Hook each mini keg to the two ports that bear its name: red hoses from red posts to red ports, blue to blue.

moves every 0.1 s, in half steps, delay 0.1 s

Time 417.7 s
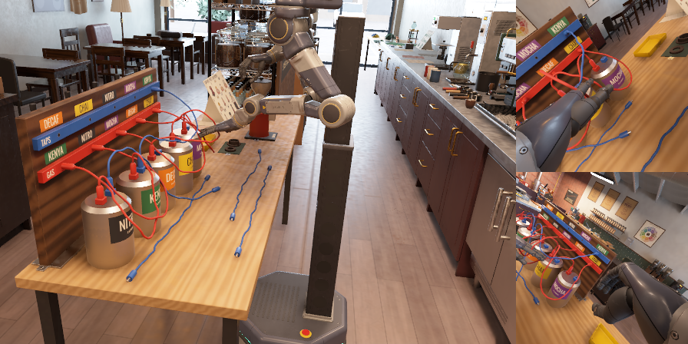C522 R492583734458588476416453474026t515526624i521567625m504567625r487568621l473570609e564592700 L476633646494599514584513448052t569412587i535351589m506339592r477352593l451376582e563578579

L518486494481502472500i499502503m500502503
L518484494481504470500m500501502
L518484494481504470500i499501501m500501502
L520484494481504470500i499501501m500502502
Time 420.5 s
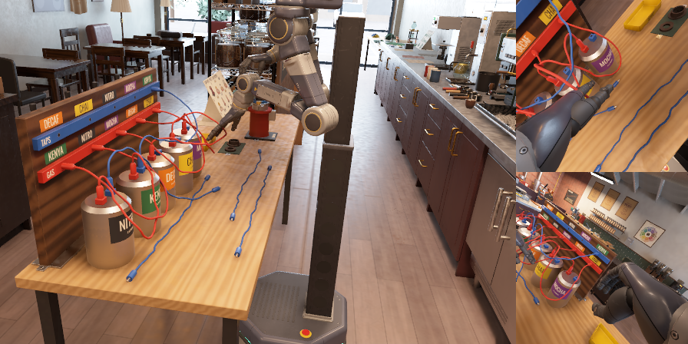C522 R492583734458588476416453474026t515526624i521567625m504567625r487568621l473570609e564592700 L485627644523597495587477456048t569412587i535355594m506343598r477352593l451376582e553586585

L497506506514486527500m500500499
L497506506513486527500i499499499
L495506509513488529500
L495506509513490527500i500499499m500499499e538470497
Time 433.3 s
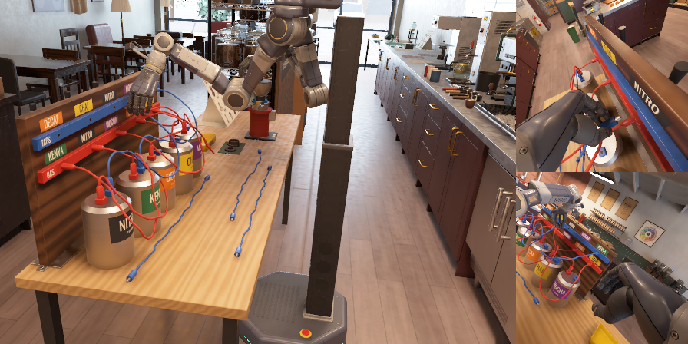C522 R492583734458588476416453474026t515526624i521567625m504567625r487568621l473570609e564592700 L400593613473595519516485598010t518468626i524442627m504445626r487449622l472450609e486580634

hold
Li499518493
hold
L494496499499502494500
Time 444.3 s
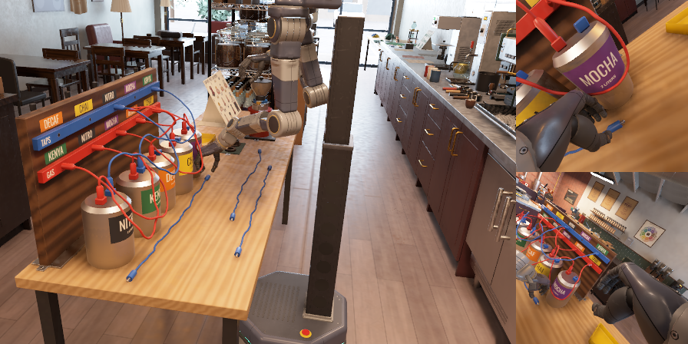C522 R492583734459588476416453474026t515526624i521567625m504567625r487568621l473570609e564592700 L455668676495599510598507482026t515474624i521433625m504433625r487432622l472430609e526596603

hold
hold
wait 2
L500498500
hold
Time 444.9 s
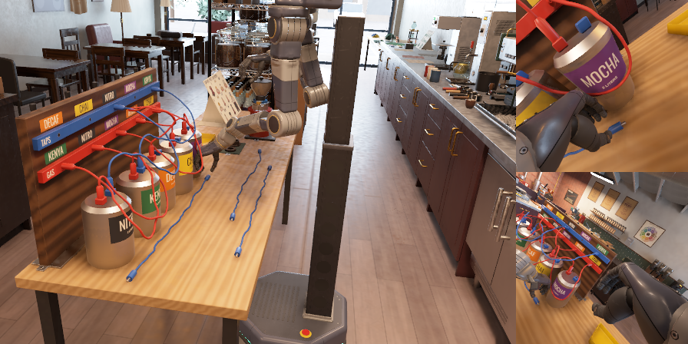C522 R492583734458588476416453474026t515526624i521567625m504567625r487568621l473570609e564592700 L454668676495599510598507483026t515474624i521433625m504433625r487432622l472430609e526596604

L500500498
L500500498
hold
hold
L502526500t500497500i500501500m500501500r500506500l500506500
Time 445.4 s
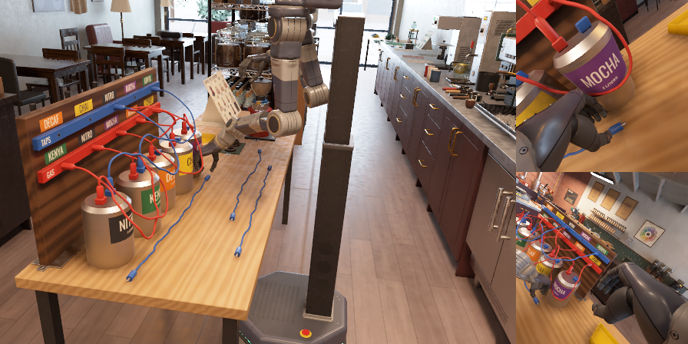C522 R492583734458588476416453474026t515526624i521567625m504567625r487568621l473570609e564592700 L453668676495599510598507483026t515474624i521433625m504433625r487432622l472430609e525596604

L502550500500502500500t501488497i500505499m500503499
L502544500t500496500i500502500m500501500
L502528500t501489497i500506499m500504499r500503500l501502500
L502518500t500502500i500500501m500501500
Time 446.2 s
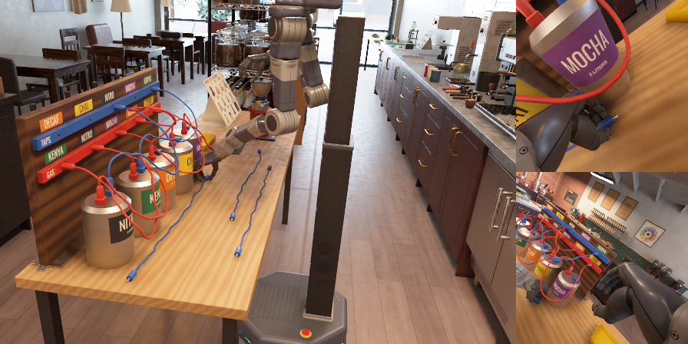C522 R492583734458588476416453474026t515526624i521567625m504567625r487568621l473570609e564592700 L453678676495599511598507482018t515468623i521435626m504435625r487436622l472433609e524596608

Lt500498501i500506500m500505500r500506500l500505500
Lm500505500r500506499l500505500
Lt501497499i500503499m500501499r500503499l500504500
Lt502486496i499508497m500504498r500502500
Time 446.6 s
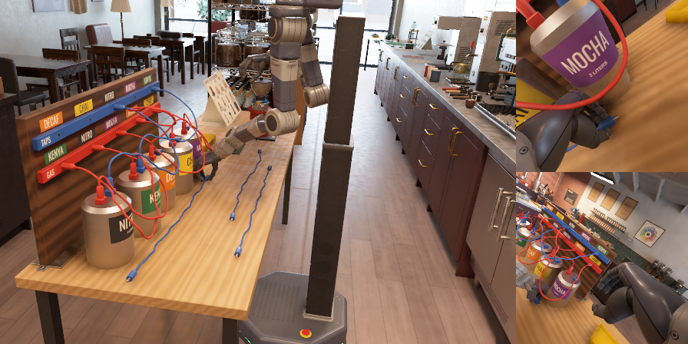C522 R492583734458588476416453474026t515526624i521567625m504567625r487568621l473570609e564592700 L453678676495599511598507482015t515468624i521438626m504438626r487442622l472438609e524596608

Lt503476491i499513495m500506497
Lt504472488i499515494m500507497
Lt503472488i499516494m501509497r500502500l500502500
hold
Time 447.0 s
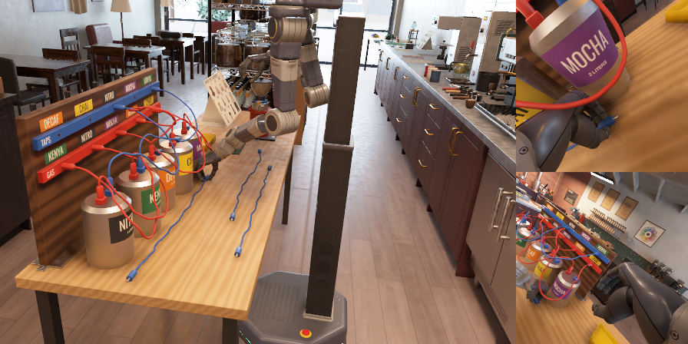C522 R492583734458588476416453474026t515526624i521567625m504567625r487568621l473570609e564592700 L454678676495599510598507482012t515465623i521438625m503439625r487443622l472441609e524596608

hold
Li500517494r500502500l500501500
L500496496
L500478496
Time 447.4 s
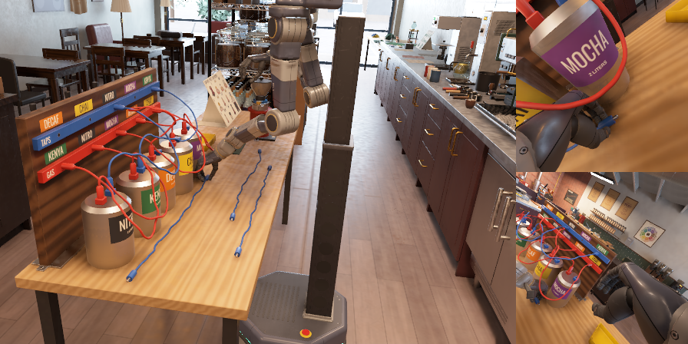C522 R492583734458588476416453474026t515526624i521567625m504567625r487568621l473570609e564592700 L454678676495599510598507482012t515466624i521439625m504439625r487444622l472443609e524596608

L511462493
L536456481498502502500
L550448471492504505500
L553438469487506507500
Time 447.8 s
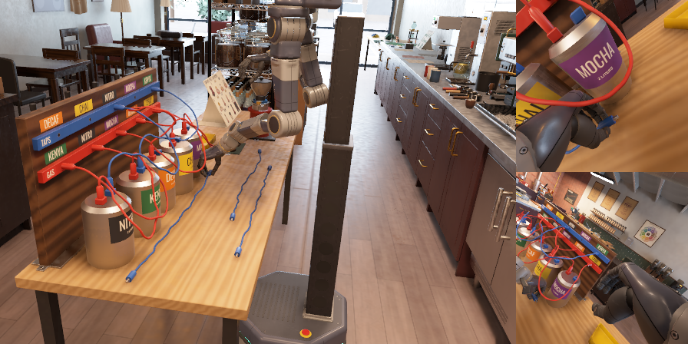C522 R492583734459588476416453474026t515526624i521567625m504567625r487568621l473570609e564592700 L458670673494599509598508481012t515466624i522439626m504439626r487444623l472443609e526596602

L548434474481508510500
L534432479475510512500e495494466
L519430488471512515500
L508434497469514517500
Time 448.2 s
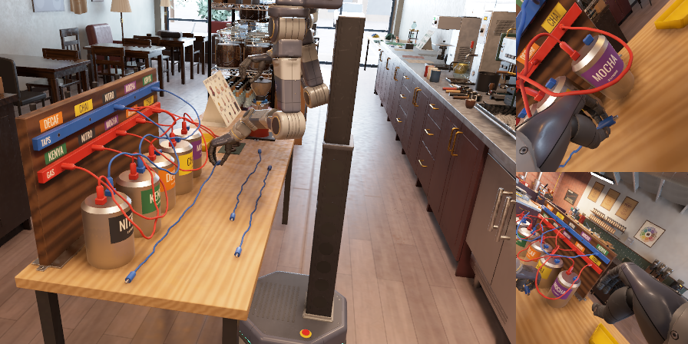C522 R492583734458588476416453474026t515526624i521567625m504567625r487568621l473570609e564592700 L467655667485599494595512473012t515466624i522439626m504439626r487444623l472443609e528594591

L502434500469514515500
L498430500469514513500
L498424500469514513500
L496418498469514515500
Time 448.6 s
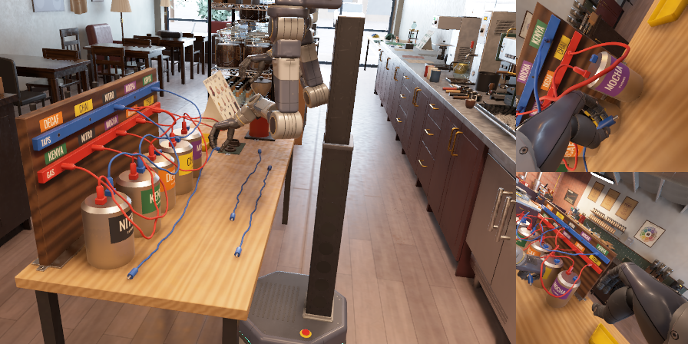C522 R492583734458588476416453474026t515526624i521567625m504567625r487568621l473570609e564592700 L466640666473592473590515460012t515465624i522439626m504439626r487444623l472443609e526595593

L495416494469514513500
L495418492469514513500
L489424491469516513500
L479432490471516513500
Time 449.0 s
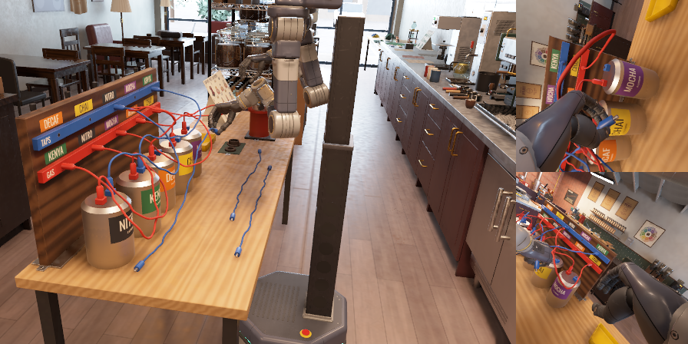C522 R492583734458588476416453474026t515526624i521567625m504567625r487568621l473570609e564592700 L464621665460581457583513446012t515465624i522439626m504439626r487444623l472443609e525595597

L463440487471516515500
L447450487471518515500
L435456488473520514500
L426460487475522514500
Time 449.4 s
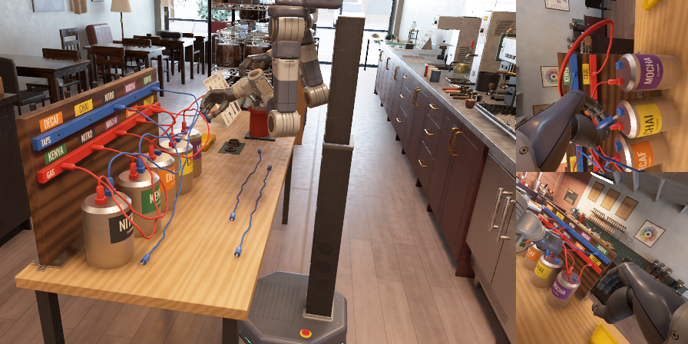C522 R492583734458588476416453474026t515526624i521567625m504567625r487568621l473570609e564592700 L454608662446565447574508434012t515465624i522439626m504439626r487444623l472443609e525596600

L424468487475522516500
L425480489476520518500
L431504488476516520500
L439536490478510522500
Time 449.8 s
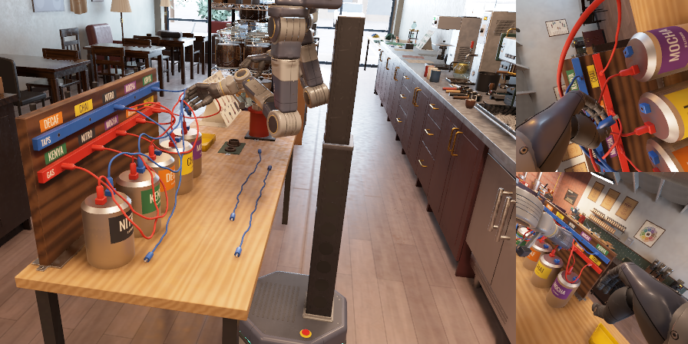C522 R492583734458588476416453474026t515526624i521567625m504567625r487568621l473570609e564592700 L436601660430547446563503422012t515465624i522439626m504439626r487444622l472443609e525596602

L455550490482508520500
L471544493487506513500
L486530495493502509500
L496512498
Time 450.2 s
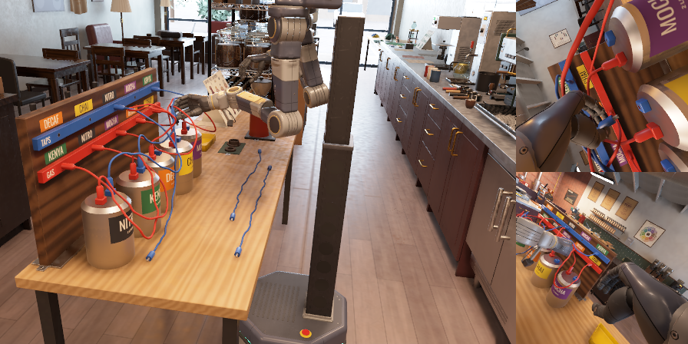C522 R492583734458588476416453474026t515526624i521567625m504567625r487568621l473570609e564592700 L427610658423531444559500419012t515465624i522439626m504439626r487445622l472443609e526596602

hold
hold
hold
hold
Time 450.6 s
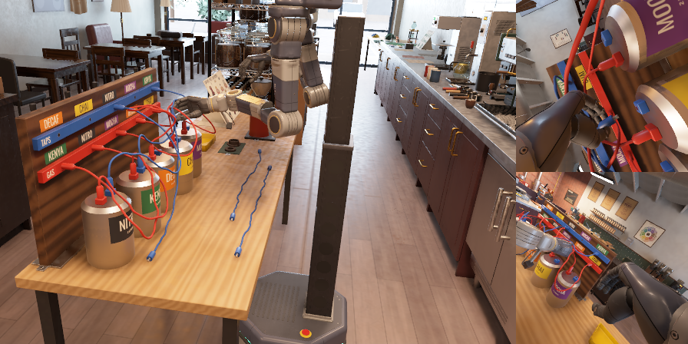C522 R492583734458588476416453474026t515526624i521567625m504567625r487568621l473570609e564592700 L426611658423529444559500419012t515465624i522439626m504439626r487445622l472443609e526596602

hold
hold
L504514500491500509500
L508530501484500518500
L510536503482500522500
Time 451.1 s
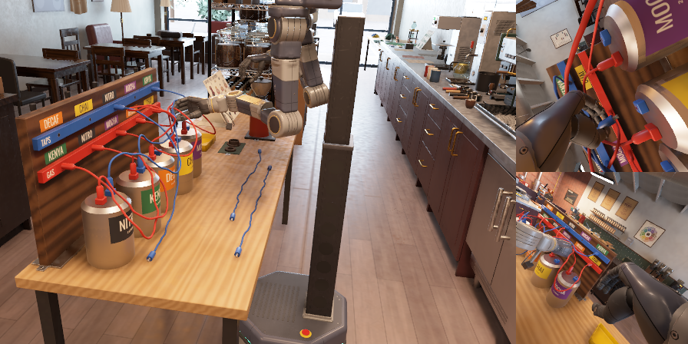C522 R492583734458588476416453474026t515526624i521567625m504567625r487568621l473570609e564592700 L426612658422526443559500419012t515465624i522439626m504439626r487445622l472443609e526596602

L510534503484500522500
L506526501489500513500
L502518500
L502514498
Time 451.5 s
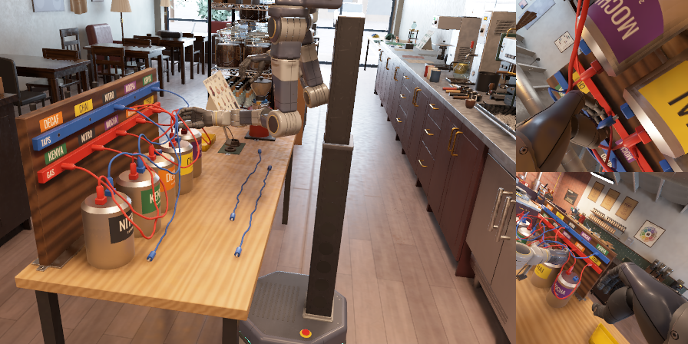C522 R492583734458588476416453474026t515526624i521567625m504567625r487568621l473570609e564592700 L428619659419507441559499419012t515465624i522439626m504439626r487445622l472444609e525596603

L502510498
L500508498
L500510498
L502510498502500500500
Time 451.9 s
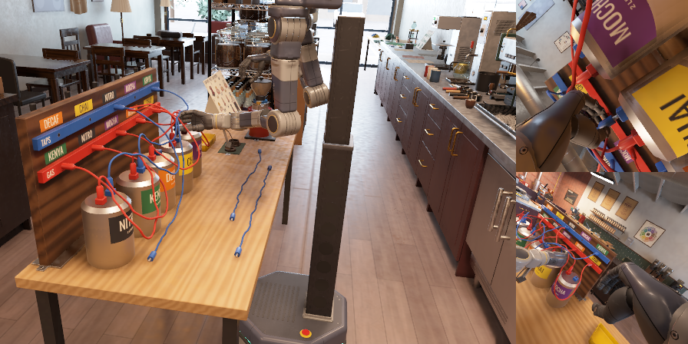C522 R492583734458588476416453474026t515526624i521567625m504567625r487568621l473570609e564592700 L428621659419507441559499419012t515465624i522439626m504439626r487445622l472444609e525596604

L502510498504500502500
L502508498504500502500
hold
hold
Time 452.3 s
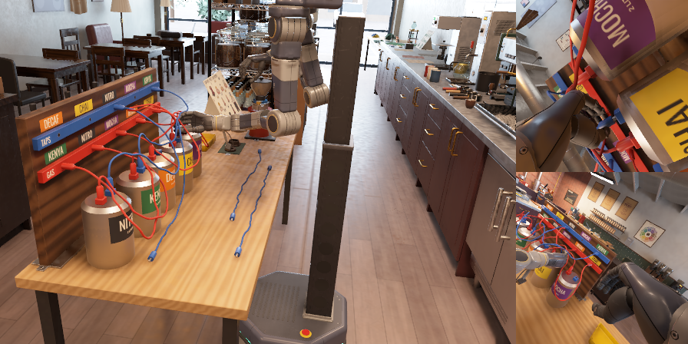C522 R492583734458588476416453474026t515526624i521567625m504567625r487568621l473570609e564592700 L428623659419507441559502419012t515465624i522439626m504439626r487444622l472444609e525596605

hold
hold
Lt504472489i498518494m500510496l500501500
Lt506461479i498525490m500514494
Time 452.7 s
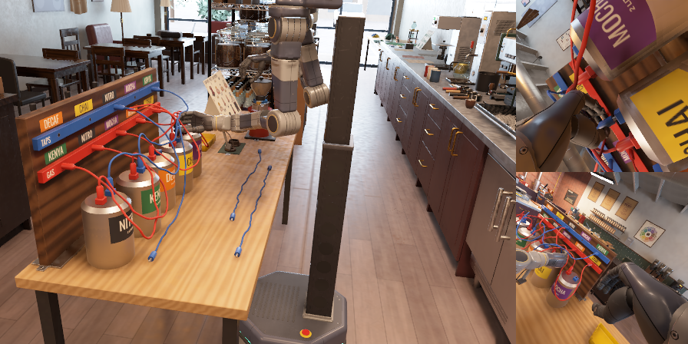C522 R492583734458588476416453474026t515526624i521567625m504567625r487568621l473570609e564592700 L428623659419507441559502419012t515465624i522439626m504439626r487444622l472444609e525596605

L502508498t507455473i498528487m501516493r501502499
L502518496506500503500t508454472i499529486m501517492r501503499l500501500
L501530494513500507500i498530486
L501536494513500507500m501518492r500504499
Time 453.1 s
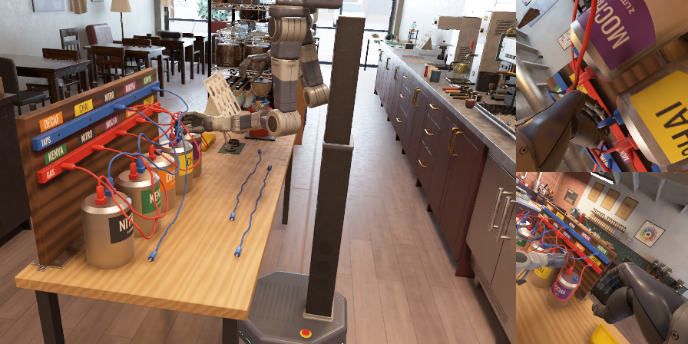C522 R492583734458588476416453474026t515526624i521567625m504567625r487568621l473570609e564592700 L428623659419507442559505419011t514464624i522439626m503439626r487444622l472445609e525596605

L501542494513500507500t510454472i498530486r501509496l500501500
L499534494
Lt512453471i498531485m504520491l500501500
hold
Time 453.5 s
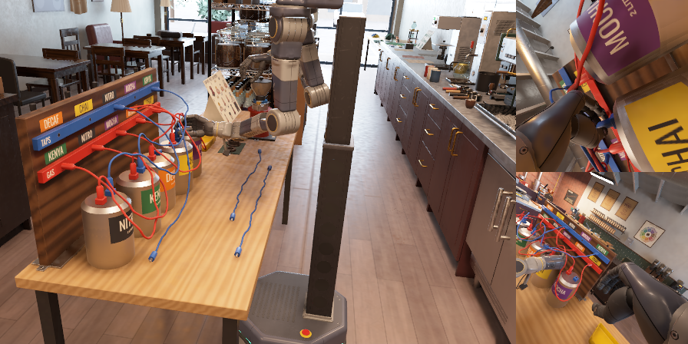C522 R493583734458588476416453474026t515526624i521567625m504567625r487568621l473570609e564592700 L428626659419505442558517420010t509464623i522440626m501438627r486442623l472446609e524596607

hold
hold
hold
hold
